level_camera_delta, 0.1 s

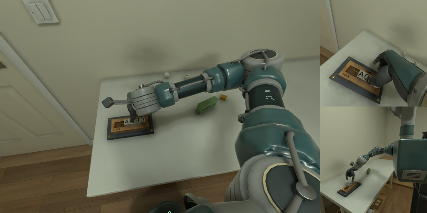R -121 496 359, -23 97 -3, -22 -2 98, 32, tips 15 14 125, 15 79 126, 6 43 74, -10 41 66, -21 39 59. Base. Head -29 52. Camera 577, 0 79 62, 100 0 0

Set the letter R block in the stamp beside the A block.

R545494548501490493501t500500500i500500500m500500499r500500500l500500500 B500500500
